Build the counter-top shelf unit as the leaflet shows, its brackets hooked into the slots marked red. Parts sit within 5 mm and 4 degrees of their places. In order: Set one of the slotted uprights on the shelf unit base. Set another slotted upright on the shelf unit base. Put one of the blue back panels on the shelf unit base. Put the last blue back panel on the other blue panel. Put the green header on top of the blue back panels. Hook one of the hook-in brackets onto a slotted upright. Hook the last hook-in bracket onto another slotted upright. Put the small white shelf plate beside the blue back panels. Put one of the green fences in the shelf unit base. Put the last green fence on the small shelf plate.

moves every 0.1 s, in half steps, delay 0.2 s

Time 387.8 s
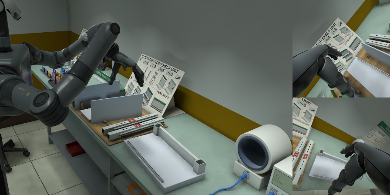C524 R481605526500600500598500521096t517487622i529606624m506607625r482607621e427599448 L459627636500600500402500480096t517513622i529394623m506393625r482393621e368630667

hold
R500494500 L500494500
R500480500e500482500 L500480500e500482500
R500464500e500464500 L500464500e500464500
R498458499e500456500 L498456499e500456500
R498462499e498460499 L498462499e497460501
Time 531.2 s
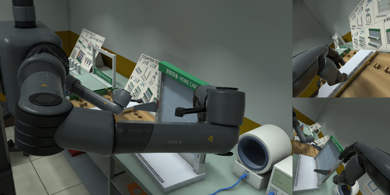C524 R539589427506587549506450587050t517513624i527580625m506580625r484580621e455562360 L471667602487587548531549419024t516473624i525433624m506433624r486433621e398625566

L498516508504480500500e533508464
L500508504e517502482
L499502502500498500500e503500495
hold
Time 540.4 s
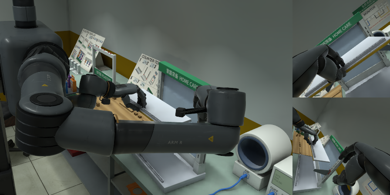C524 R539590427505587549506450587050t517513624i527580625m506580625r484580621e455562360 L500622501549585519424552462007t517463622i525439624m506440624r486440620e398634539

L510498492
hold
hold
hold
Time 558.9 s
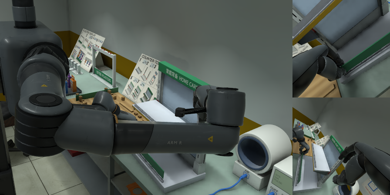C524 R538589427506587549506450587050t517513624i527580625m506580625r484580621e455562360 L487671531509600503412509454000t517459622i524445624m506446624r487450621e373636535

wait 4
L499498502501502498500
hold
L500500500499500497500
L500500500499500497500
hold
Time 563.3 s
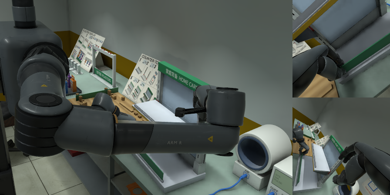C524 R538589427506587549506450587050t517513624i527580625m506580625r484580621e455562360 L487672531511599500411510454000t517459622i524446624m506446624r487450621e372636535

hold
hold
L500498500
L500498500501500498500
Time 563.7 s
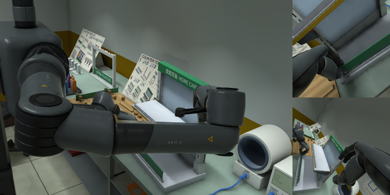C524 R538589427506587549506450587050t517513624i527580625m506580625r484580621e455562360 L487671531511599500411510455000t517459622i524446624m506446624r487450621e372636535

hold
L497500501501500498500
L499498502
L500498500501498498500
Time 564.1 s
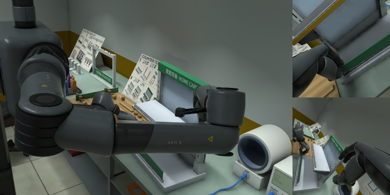C524 R538589427506587549506450587050t517513624i527580625m506580625r484580621e455562360 L487671531512599501412511455000t517459622i524446624m506446624r487450621e371636535

L500498500
hold
hold
hold
hold
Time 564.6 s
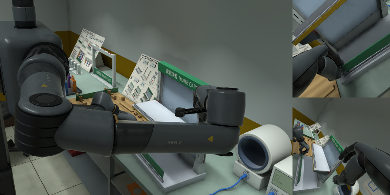C524 R538589427506587549506450587050t517513624i527580625m506580625r484580621e455562360 L487671531512599502412512454000t517459622i524446624m506446624r487450621e371636535

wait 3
L499502502
hold
hold
L500500500499502502500
hold
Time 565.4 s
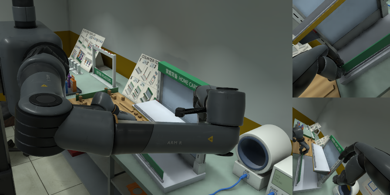C524 R538589427506587549506450587050t517513624i527580625m506580625r484580621e455562360 L487671531512599502412511454000t517459622i524446624m506446624r487450621e371636535

L499500502500500500500
hold
hold
L500498500
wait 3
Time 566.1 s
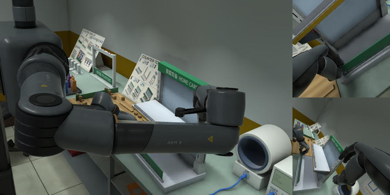C524 R538589427506587549506450587050t517513624i527580625m506580625r484580621e455562360 L487671531511599502412511454000t517459622i524446624m506446624r487450621e371636535

L500500500
L500502500501500498500
L501506498
L498510499
L501508498
L503506495
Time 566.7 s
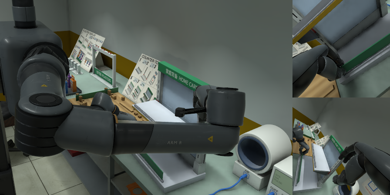C524 R538589427506587549506450587050t517513624i527580625m506580625r484580621e455562360 L487673531512599502412512454000t517459622i524446624m506446624r487450621e371636535

L503504495498500499500
L501508498
L499510497498500499500
L500510500497500498500
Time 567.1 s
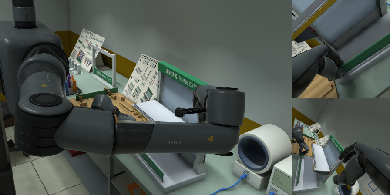C524 R538589427506587549506450587050t517513624i527580625m506580625r484580621e455562360 L487674530512599502412512454000t517459623i524446624m506446624r487450621e371636534

L500510500
L500510500e498498508
L500508500
Li498521489
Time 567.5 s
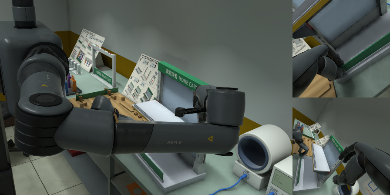C524 R538589427506587549506450587050t517513624i527580625m506580625r484580621e455562360 L487676531513599501412512454000t517459623i524446624m506446624r487450621e370636535

hold
L500504500
hold
L500500500
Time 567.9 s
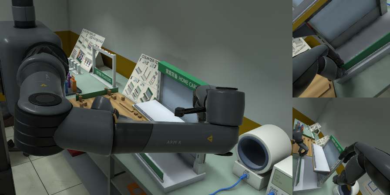C524 R538589427506587549506450587050t517513624i527580625m506580625r484580621e455562360 L487676531513599500412512454000t517459623i524446624m506446624r487450621e370636535

L500494500
L500490500
L500488500
L500488500
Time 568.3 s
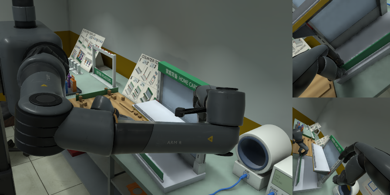C524 R538589427506587549506450587050t517513624i527580625m506580625r484580621e455562360 L487675531513599500412512454000t517459623i524446624m506446624r487450621e370636535

L500488500
L500488500
L500488500
L500488500
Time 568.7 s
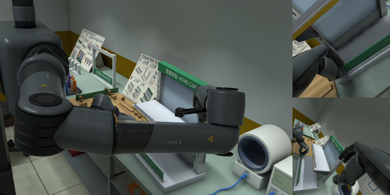C524 R538589427506587549506450587050t517513624i527580625m506580625r484580621e455562360 L487672530513599500412512454000t517459623i524446624m506446624r487450621e371636535

L500492500
L500496500
hold
hold
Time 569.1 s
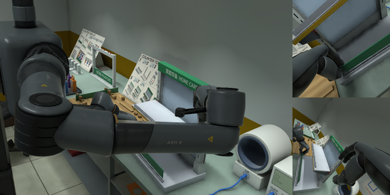C524 R538589427506587549506450587050t517513624i527580625m506580625r484580621e455562360 L487671530513599500412512454000t517459623i524446624m506446624r487450621e371636535

hold
L499500502
hold
L499502502502498501500
L499502502t505473487m500512494
L499500502
hold
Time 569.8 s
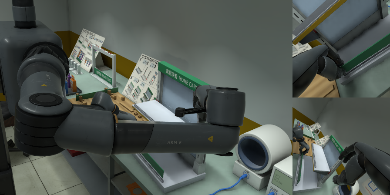C524 R538589427506587549506450587050t517513624i527580625m506580625r484580621e455562360 L487671531512599502412512453000t517459623i524446624m506446624r487450621e371636535

L499500502500500500500
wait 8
L498500499501500503500
hold
L501498498
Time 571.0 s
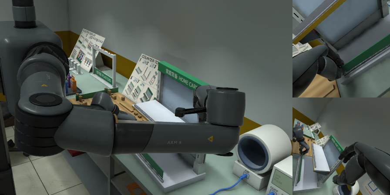C524 R538589427506587549506450587050t517513624i527580625m506580625r484580621e455562360 L487671531512599502412511453000t517459623i524446624m506446624r487450621e371636535

hold
hold
hold
hold
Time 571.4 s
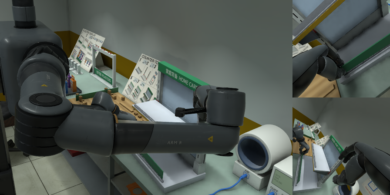C524 R538589427506587549506450587050t517513624i527580625m506580625r484580621e455562360 L487671531511599502412511453000t517459623i524446624m506446624r487450621e372636535

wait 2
L500502500
L500504500501500498500
L500506500
L500510500
L500508500
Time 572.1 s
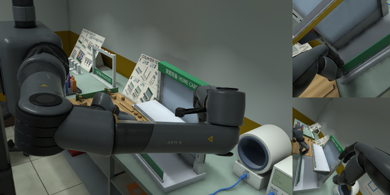C524 R538589427506587549506450587050t517513624i527580625m506580625r484580621e455562360 L487672531512599503412512453000t517459623i524446624m506446624r487450621e371636535

L502506497
L503504495i498522489
L502506497498500499500
L500510500
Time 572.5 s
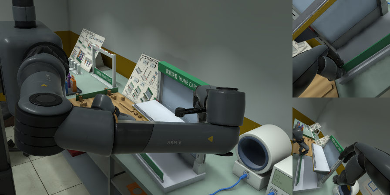C524 R538589427506587549506450587050t517513624i527580625m506580625r484580621e455562360 L487673530512599503412512453000t517459623i524446624m506446624r487450621e372636534

L500512500497500498500
L499512502
L497510501
L499506502
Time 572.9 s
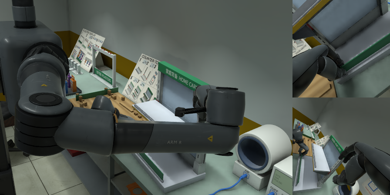C524 R538589427506587549506450587050t517513624i527580625m506580625r484580621e455562360 L487676531513599501412512453000t517459623i524446624m506446624r487450621e371636534

hold
hold
hold
L500500500
hold
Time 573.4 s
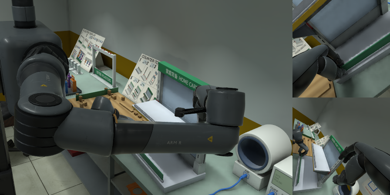C524 R538589427506587549506450587050t517513624i527580625m506580625r484580621e455562360 L487676531513599501412512453000t517459623i524446624m506446624r487450621e371636535

hold
hold
hold
hold
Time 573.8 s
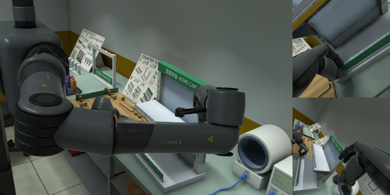C524 R538589427506587549506450587050t517513624i527580625m506580625r484580621e455562360 L487676531513599501412512453000t517459623i524446624m506446624r487450621e371636534

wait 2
Lt504479491i499517492m500509496
Lt501493498i500506498m500503499
Lt500501500i500499500m500499500r500499500
Lt500501500i500499500m500499500r500498500
Lt500501500i500498500m500498500r500497500
Lt500502500i500498500m500498500r500497500
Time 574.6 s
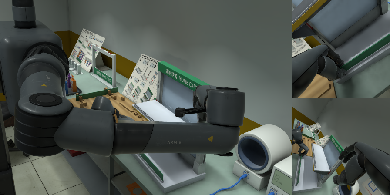C524 R538589427506587549506450587050t517513624i527580625m506580625r484580621e455562360 L487676531513599501412512453001t517462623i524444625m506444625r487450621e371636534

Lt500505500i501495500m500494500r499493500
Lt500508500i501494500m500494500r499489500
Lt500506500r499491500
hold
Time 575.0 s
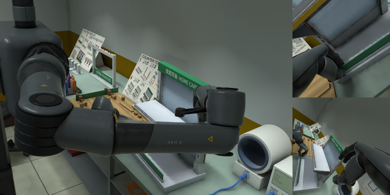C524 R538589427506587549506450587050t517513624i527580625m506580625r484580621e455562360 L487676531513599501412512453010t516466623i525440625m506439625r486442621e371636534

Lr500498500
hold
hold
L497492501
L497484501
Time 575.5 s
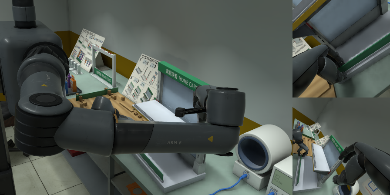C524 R538589427506587549506450587050t517513624i527580625m506580625r484580621e455562360 L487676531513599501412512453016t516469623i525437625m506437625r486437621e371636534

L495470501
L489458510500498500500
L472462544500490500500
L455476580500484500500
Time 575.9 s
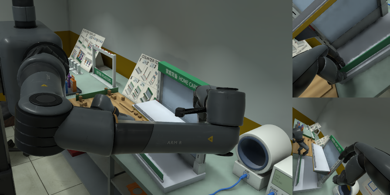C524 R538589427505587549506450587050t517513624i527580625m506580625r484580621e455562360 L486671531513599501412512453016t516469623i525437625m506437625r486437621e370636534

L446486598499480502500
L445490605499478502500e456486520
L445492605501478503500e457484521
L445494605501476503500e463486515
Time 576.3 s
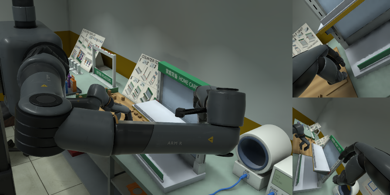C524 R538589427506587549506450587050t517513624i527580625m506580625r484580621e455562360 L475666552512599502420511441016t516469623i525437625m506437625r486437621e360633538

L448492604499474502500e470488512
L448490604499472502500e475488511
L447490606501472503500e482490510
L449490607501470503500e489494510
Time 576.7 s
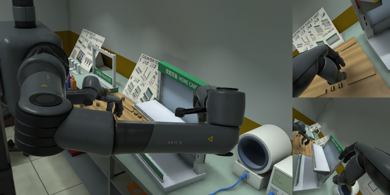C524 R538589427505587549506450587050t517513624i527580625m506580625r484580621e455562360 L465664572511599503431510428016t516469623i525437625m506437625r486437621e353630541

L449490607501468503500e497496512
L450490608501466503500e504498514
L453488607499464502500e513502517
L456488606499462502500e524506521
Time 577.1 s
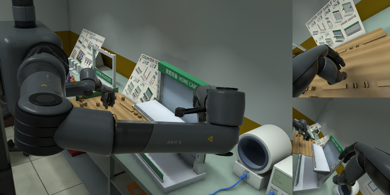C524 R538589427506587549506450587050t517513624i527580625m506580625r484580621e455562360 L454662596508600505449508414016t516469623i525437625m506437625r486437621e352629544

L456490609499458502500e535506528
L458490610498454503500e545506534
L462492612498450503500e555504540
L468496613498446503500e565500548
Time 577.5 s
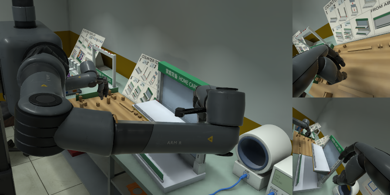C524 R538589427506587549506450587050t517513624i527580625m506580625r484580621e455562360 L444660620506600505477506403016t516469623i525437625m506437625r486437621e359630550

L472504614499444502500e572494554
L474512615499444502500e577486559
L476522616497446501500e577476562
L476530611497450501500
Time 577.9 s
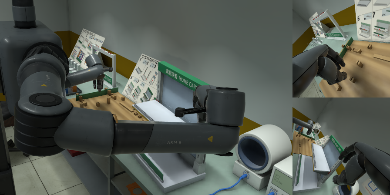C524 R538589427506587549506450587050t517513624i527580625m506580625r484580621e455562360 L437660645503600503518503402016t516469623i525437625m506437625r486437621e375629561

L480532597499460502500
L483528580501470503500
L487520557502480501500
L490514536502488501500
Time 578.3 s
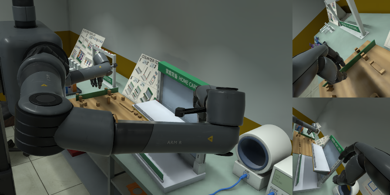C524 R538589427506587549506450587050t517513624i527580625m506580625r484580621e455562360 L432667669501600500552500415016t516469623i525437625m506437625r486437621e390621574

L494506518502494501500
hold
hold
hold
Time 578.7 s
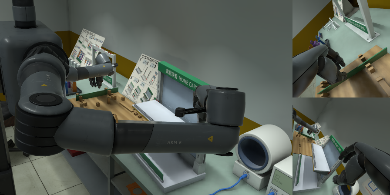C524 R538589427506587549506450587050t517513624i527580625m506580625r484580621e455562360 L431669674501600501557500418016t516469623i525437625m506437625r486437621e394617577

hold
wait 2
L503502499
hold
hold
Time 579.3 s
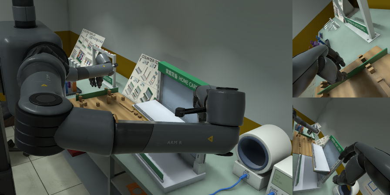C524 R538589427506587549506450587050t517513624i527580625m506580625r484580621e455562360 L431669674501600501557500418016t516469623i525437625m506437625r486437621e394617577

hold
L498506499
L498512496
L496522495
L496530495
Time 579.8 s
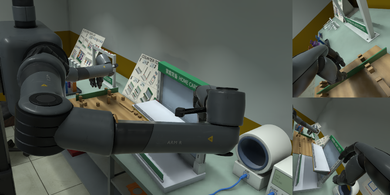C524 R538589427506587549506450587050t517513624i527580625m506580625r484580621e455562360 L431671674501600501557500418016t516469623i525437625m506437625r486437621e395618577

L498538496
L498538499t500498501i500503500m500503500r500503500
L500530500t500496501i500505500m500506500r500505500
L502520501500500500500t500495500i499505500
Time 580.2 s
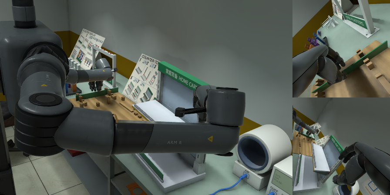C524 R538589427506587549506450587050t517513624i527580625m506580625r484580621e455562360 L430678673501600501557500418015t516469623i525438625m506438625r486437621e395618576

L500510500t500494500i499506500m500506500r500505500
L500502500t500494500i499506500m500506500r500505500
Lt500495500i499506500m500505500r500505500
Lt500498499i500502499m500501499r501506500
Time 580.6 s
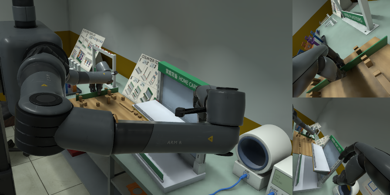C524 R538589427506587549506450587050t517513624i527580625m506580625r484580621e455562360 L430681673501600501557500418001t516463624i524445625m506446626r487444621e397618576

Lt502485494i499507496m500504497r501507500
Lt504473487i499514493m500508495
Lt505465481i498519490m500510494r500506497
Lt505466482m500510495r501508496
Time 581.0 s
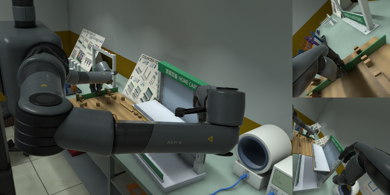C524 R538589427506587549506450587050t517513624i527580625m506580625r484580621e455562360 L430681673501600501557500418000t516461623i524447624m506447624r487448622e397618576

Lt505468483
hold
L500498500
L500490500
L500480500
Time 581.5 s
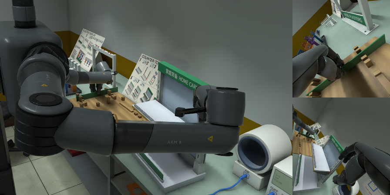C524 R538589427506587549506450587050t517513624i527580625m506580625r484580621e455562360 L430681673501600501557500418000t516460623i524447624m506447624r487448622e396618576

L500466500
L501454498
L499442497
L501436494499502502500
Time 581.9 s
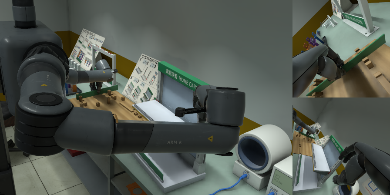C524 R538589427506587549506450587050t517513624i527580625m506580625r484580621e455562360 L430674673501600501557500418000t516460623i524447624m506447624r487448622e395618576

L516436465499508502500
L528440433500516500500e464530470
L535448409500524500500e460536458
L540454396499528502500e466532455
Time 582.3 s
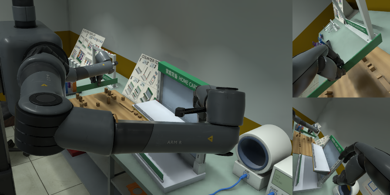C524 R538589427505587549506450587050t517513624i527580625m506580625r484580621e455562360 L433662668500600501553501415000t516460623i524446624m506448624r487450621e389622572

L544456394497528501500e473528456
L544456394497530501500
L545456396499532502500
L545456396500532500500
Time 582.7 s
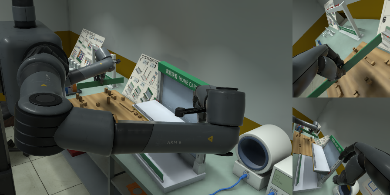C524 R538589427505587549506450587050t517513624i527580625m506580625r484580621e455562360 L441651646501600502535501406000t516460623i524446624m506448624r487450621e382628563

L546454395498532499500
L543454395497534501500e493508480
L545454396499536502500e495504488
L545454396499536502500m500508496r501507496e504504489
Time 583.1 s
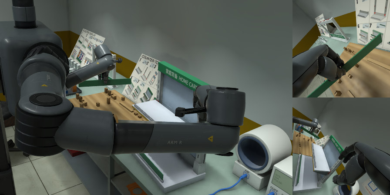C524 R538589427505587549506450587050t517513624i527580625m506580625r484580621e455562360 L450641623501600502511502401000t516460623i524446624m506448624r487450621e380631556

L547454397498536499500e515504490
L548454396498536499500e520502493
L548456396499538502500e527502497
L549456397499538502500e535500500
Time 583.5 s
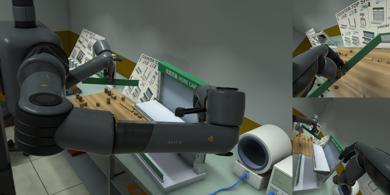C524 R538589427505587549506450587050t517513624i527580625m506580625r484580621e455562360 L459631600501600502484503401000t517460623i524446624m506448624r487450621e382632554

L552458396498538499500e542498499
L552460396498540499500e550498495
L553464394500538500500e562506462
L554468393500538500500e570510430
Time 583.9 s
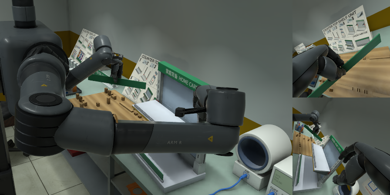C524 R538589427506587549506450587050t517513624i527580625m506580625r484580621e455562360 L471620575502600502453503412000t517460623i524446624m506448624r487450621e390632554

L555474391500538500500e565504429
L557478392500536500500e556496449
L558484395498534499500
L557492396498532499500
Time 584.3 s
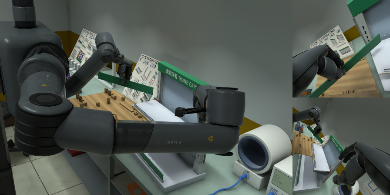C524 R539589427506587549506450587050t517513624i527580625m506580625r484580621e455562360 L481615554502600503433503426000t517460623i524446624m506448624r487451621e404633540

L557502396498528499500e541486485
L559510396498526499500e541482501
L561518397498522499500e541480506
L559524400498518499500e541478510
